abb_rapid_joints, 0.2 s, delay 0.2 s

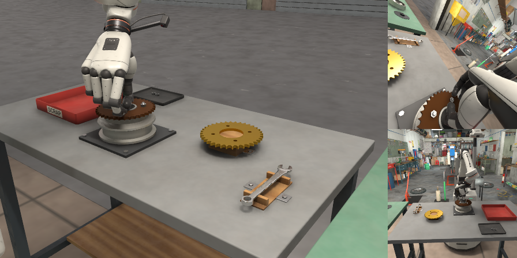R joints -8 24 91 -58 120 113, 531 -21 82, 0 -1 -100, -81 -59 0, 8, tips 25 46 155, 25 88 157, 9 62 105, -14 57 93, -31 55 84. Torso joints 409. Base. Camera 18 -751 409, 66 64 -39, 69 -73 -1
MoveAbsJ [-7.7,24.3,91.2,-58.5,120.5,113.2], vmax, fine, tool0;
g_MoveTo 8.0;
Set_thumb [24.7,45.6,154.7];
Set_index [25.1,88.0,156.6];
Set_middle [8.7,61.8,105.0];
Set_ring [-13.8,57.2,93.4];
Set_little [-30.5,55.4,84.5];
Set_torso [408.7];
Set_base [0.0,0.0,0.0];

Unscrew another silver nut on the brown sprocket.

MoveAbsJ [-7.7,24.3,91.6,-58.3,119.7,113.2], vmax, fine, tool0;
g_MoveTo 0.8;
Set_thumb [24.4,51.1,154.7];
Set_index [25.7,81.7,156.6];
Set_middle [8.5,62.0,105.2];
Set_ring [-13.8,57.2,93.3];
Set_little [-29.7,55.3,84.0];
Set_base [0.0,-0.1,0.0];
